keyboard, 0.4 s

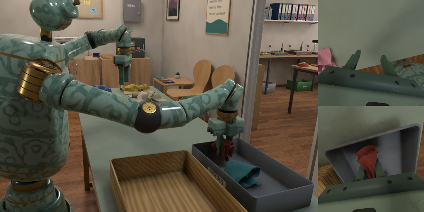R 229 414 890, 0 100 2, 95 -1 32, 20. L -157 258 1315, 0 100 1, -20 1 -98, 60. Base. Camera 469, 1 28 96, 100 -2 0

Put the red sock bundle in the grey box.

R> f24 s1 x2
